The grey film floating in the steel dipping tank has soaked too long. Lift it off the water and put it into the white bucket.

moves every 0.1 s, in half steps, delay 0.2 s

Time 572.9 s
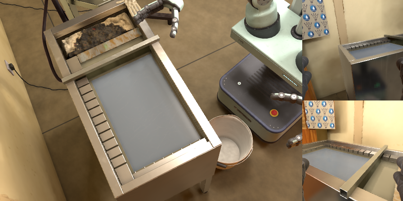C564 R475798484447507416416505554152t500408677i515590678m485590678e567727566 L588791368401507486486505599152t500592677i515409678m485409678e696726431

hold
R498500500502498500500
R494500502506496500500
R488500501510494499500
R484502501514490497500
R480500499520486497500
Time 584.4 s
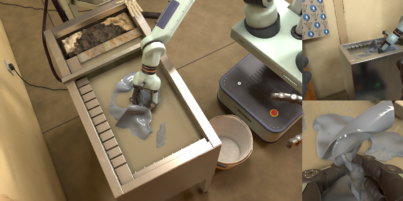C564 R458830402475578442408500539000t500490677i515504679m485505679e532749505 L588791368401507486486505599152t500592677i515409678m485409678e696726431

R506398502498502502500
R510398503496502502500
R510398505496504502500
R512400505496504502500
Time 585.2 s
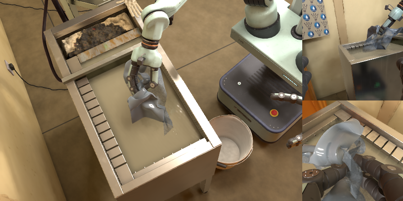C564 R461789403472574439409500542000t500490677i515504679m485505679e542739510 L588791368401507486486505599152t500592677i515409678m485409678e696726431

R520404507494506504500
R518414507496504502500
R514430507496504502500
R512450505496504502500
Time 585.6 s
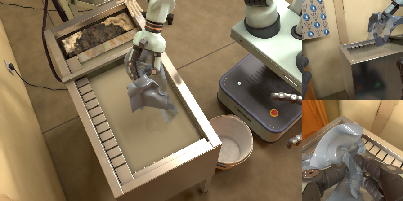C564 R465768405468571437411500546000t500490677i515504679m485505679e547736512 L588791368401507486486505599152t500592677i515409678m485409678e696726431

R510462505496504502500
R506478502
hold
hold
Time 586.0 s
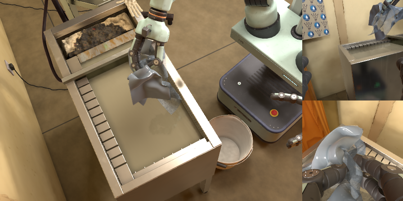C564 R467756406465569436412500548000t500490677i515504679m485505679e550734513 L588791368401507486486505599152t500592677i515409678m485409678e696726431

hold
hold
hold
hold
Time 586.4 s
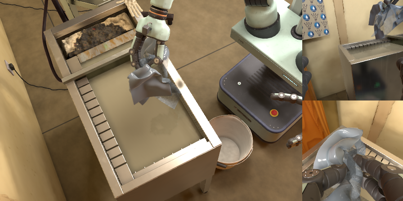C564 R468755407465569436412500548000t500490677i515504679m485505679e550734513 L588791368401507486486505599152t500592677i515409678m485409678e696726431

hold
hold
hold
hold
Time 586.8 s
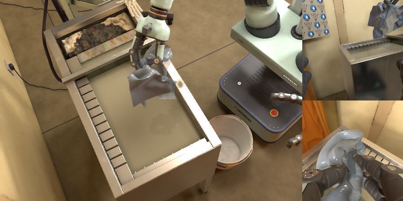C564 R468755406465569436412500548000t500490677i515504679m485505679e550734513 L588791368401507486486505599152t500592677i515409678m485409678e696726431

hold
hold
hold
hold
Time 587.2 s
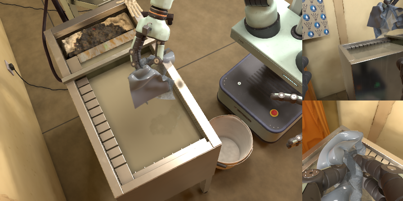C564 R468755406465569436412500548000t500490677i515504679m485505679e550734513 L588791368401507486486505599152t500592677i515409678m485409678e696726431

hold
hold
R514498503500498500500
R532496508502496500500
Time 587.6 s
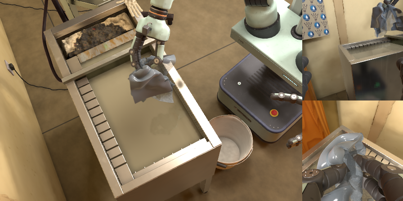C564 R468755406465569436412500548000t500490677i515504679m485505679e550734513 L588791368401507486486505599152t500592677i515409678m485409678e696726431

R553492514502492500500
R569490517502490500500
R589492518502486498500
R603494519502484498500
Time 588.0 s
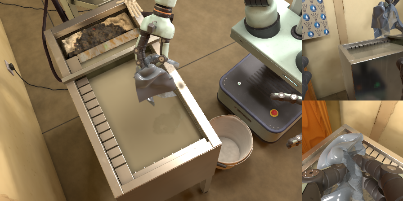C564 R474754408467569436411500546000t500490677i515504679m485505679e553731517 L588791368401507486486505599152t500592677i515409678m485409678e696726431

R611502519504484498500
R611510517504484498500
R611518511504482496500
R610524509506482496500
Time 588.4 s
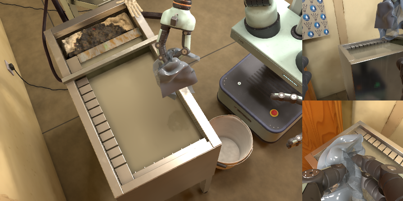C564 R494753412474570433407500536000t500490677i515504679m485505679e560726530 L588791368401507486486505599152t500592677i515409678m485409678e696726431

R604536507506482498500
R602546503504482498500
R596558498504482498500
R590566496506484498500
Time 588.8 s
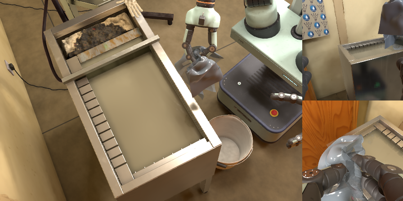C564 R517759414483572433403499524000t500490677i515504679m485506679e566724540 L588791368401507486486505599152t500592677i515409678m485409678e696726431

R585576494506486496500
R575582493504486498500
R565590492504486498500
R559596492504488498500
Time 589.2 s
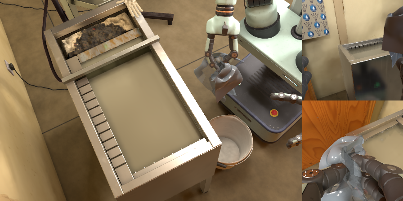C564 R536772414491574434401500513000t500491677i515504679m485506679e568723545 L588791368401507486486505599152t500592677i515409678m485409678e696726431

R551602491504490498500
R545604493504490500500
R538606495504490500500
R532608494504492498500
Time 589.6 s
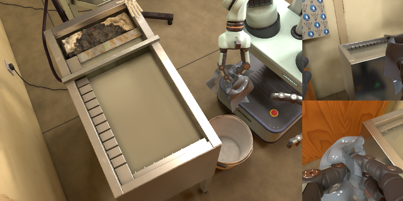C564 R550795412497576435400500504000t500491677i515504679m485506679e568723541 L588791368401507486486505599152t500592677i515409678m485409678e696726431

R526610496502494498500
R522612497502494500500
R520612499502494500500
R516612499504496500500
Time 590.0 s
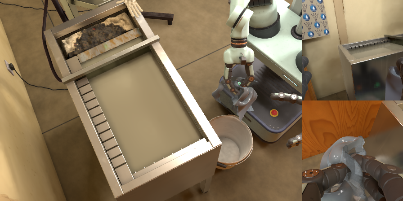C564 R556815411501578437400500499000t500491677i515504679m485506679e566724534 L588791368401507486486505599152t500592677i515409678m485409678e696726431

R514612501504496500500
R510612503502496500500
R508612505502496500500
R506614506
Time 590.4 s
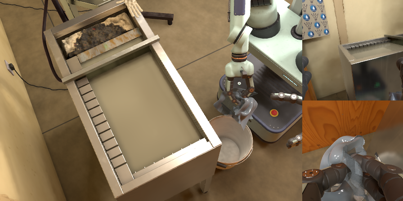C564 R560842410503579439400500495000t500491677i515504679m485506679e561728517 L588791368401507486486505599152t500592677i515409678m485409678e696726431

R503614508502498500500
R501612510502498500500
R499612510502498500500e470556416
R501612512e470564414
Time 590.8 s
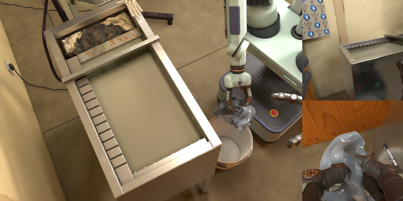C564 R561863412504580440400500494000t500491677i515504679m485506679e556734504 L588791368401507486486505599152t500592677i515409678m485409678e696726431

R499614516502500500500e467572418
R497610516502500500500
R495596514
R495580514
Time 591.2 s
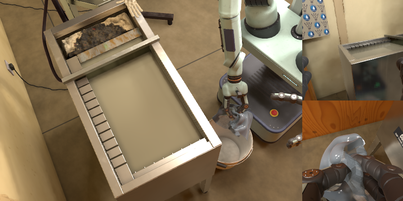C564 R561886414504581442400500493000t500491677i515504679m485506679e549748487 L588791368401507486486505599152t500592677i515409678m485409678e696726431

R495560512502500500500
R497542508
R500520502
R500508502
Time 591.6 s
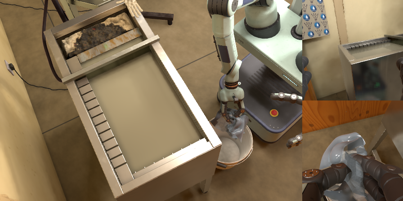C564 R560904417504582442400500492000t500491677i515504679m485506679e542762476 L588791368401507486486505599152t500592677i515409678m485409678e696726431

hold
hold
hold
hold
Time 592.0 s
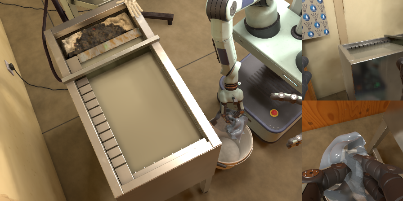C564 R560907417504582443400500492000t500491677i515504679m485506679e541764475 L588791368401507486486505599152t500592677i515409678m485409678e696726431

hold
hold
hold
hold
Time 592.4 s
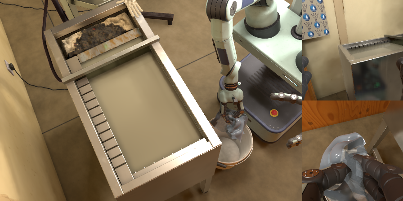C564 R560907417504582443400500492000t500491677i515504679m485506679e541764475 L588791368401507486486505599152t500592677i515409678m485409678e696726431

hold
hold
hold
hold
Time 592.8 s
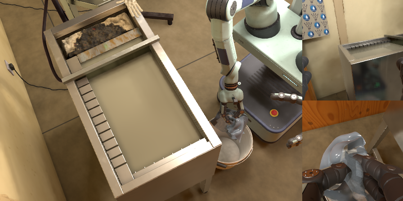C564 R560907417504582443400500492000t500491677i515504679m485506679e541764475 L588791368401507486486505599152t500592677i515409678m485409678e696726431

hold
hold
hold
R500514500
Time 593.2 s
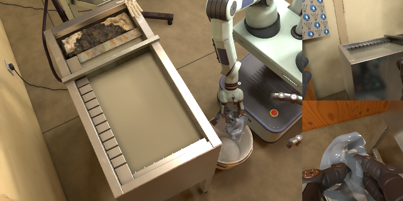C564 R560907417504582443400500492000t500491677i515504679m485506679e541764475 L588791368401507486486505599152t500592677i515409678m485409678e696726431

R498530500502502500500
R498548498504504500500e506538464
R496562498504504500500
R494580496506506502500
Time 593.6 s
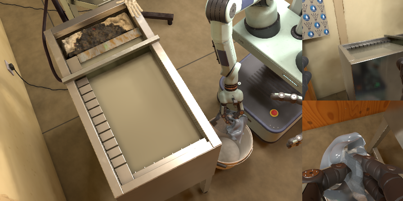C564 R560910417504582443400500493000t500491677i515504679m485506679e541767473 L588791368401507486486505599152t500592677i515409678m485409678e696726431

R492594495508506501500
R494600496508506501500
R494602496508508501500e509590455
R496602496508508501500e515590457
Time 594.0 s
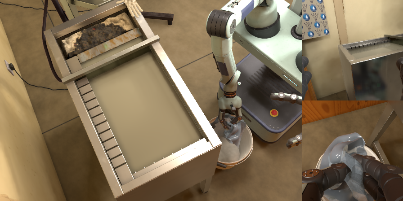C564 R559928416502585447400500497000t500491677i515504679m485506679e541785461 L589791368401507486486505599152t500592677i515409678m485409678e696726431

R496600496508506501500e517590463
R496602500508506501500
R498602500506508500500
R500600500506508500500
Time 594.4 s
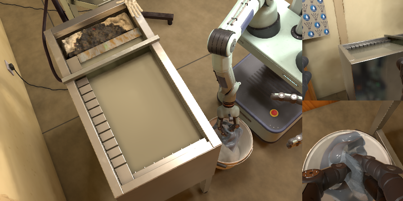C564 R558950415499588452400500502000t500491677i515504679m485506679e544804454 L588791368401507486486505599152t500592677i515409678m485409678e696726431

R500600498508506501500
R498600498508506501500
R498600500508508501500e527590490
R498590502506508500500e526582494
